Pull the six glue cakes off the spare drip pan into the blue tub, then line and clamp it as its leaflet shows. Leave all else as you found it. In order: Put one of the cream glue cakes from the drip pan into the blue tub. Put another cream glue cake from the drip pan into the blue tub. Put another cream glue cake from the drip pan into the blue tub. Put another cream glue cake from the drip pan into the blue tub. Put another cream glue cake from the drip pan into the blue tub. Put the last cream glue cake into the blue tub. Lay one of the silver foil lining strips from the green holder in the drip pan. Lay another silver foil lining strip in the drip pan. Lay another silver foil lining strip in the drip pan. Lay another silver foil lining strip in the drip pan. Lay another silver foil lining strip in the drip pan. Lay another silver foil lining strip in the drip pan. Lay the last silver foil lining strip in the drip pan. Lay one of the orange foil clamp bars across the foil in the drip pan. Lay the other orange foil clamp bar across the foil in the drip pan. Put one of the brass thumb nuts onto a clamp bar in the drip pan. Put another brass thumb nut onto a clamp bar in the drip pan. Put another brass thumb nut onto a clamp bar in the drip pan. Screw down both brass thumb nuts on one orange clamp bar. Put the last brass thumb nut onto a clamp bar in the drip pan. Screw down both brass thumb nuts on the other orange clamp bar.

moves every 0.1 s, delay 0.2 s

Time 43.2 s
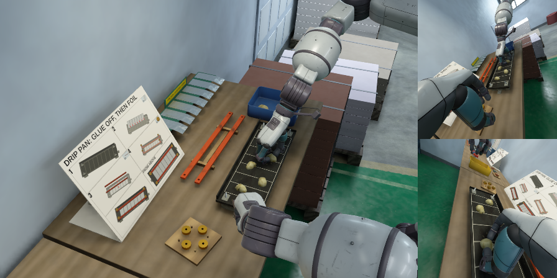C539 R554729508503600502419503442011t524534634i526576635m509555589e635625605 L524698405497598517520517403034t521469653i530415655m506415654e622624316

Rm500500496
hold
R504504500500499501500t500516493i497484492m500500496
R505502501498499503500t499513494i496487493
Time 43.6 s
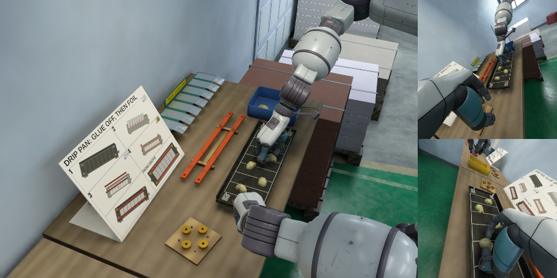C539 R553729508503600502418503443010t526535634i533575635m509555583e635625605 L524698406497598517520517403034t521469653i530415655m506415654e621624316

R506501502497498504500t500511495i497488494m500501497
R505501505496499505500t502509496i500488495
R505501506496500505500t503508496i502489495
R504501504496500505500t502507497
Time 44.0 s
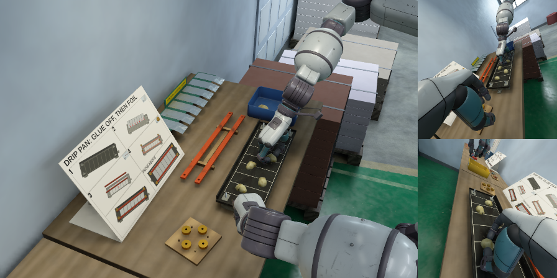C539 R554729508499600499419499442010t523536634i526577636m509555579e637628608 L524698405497598517520517404034t521469653i530415655m506415654e622623315

R502501501497500504500t501506497
R501501500i501491495
Ri501491496
hold
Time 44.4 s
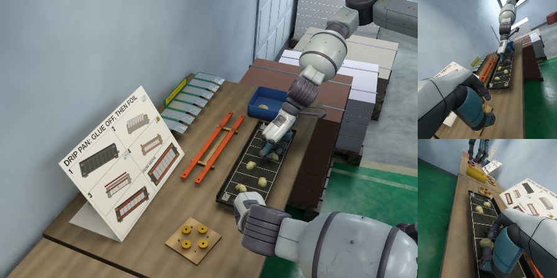C539 R555729509492599494419490442010t525535633i527576636m509556578e643633613 L524698406497598517520517403034t521469653i530415655m506415654e622623316

Rt501505498
R500501500499500501500
R501501500498500503500
R502501501498500503500t500505498
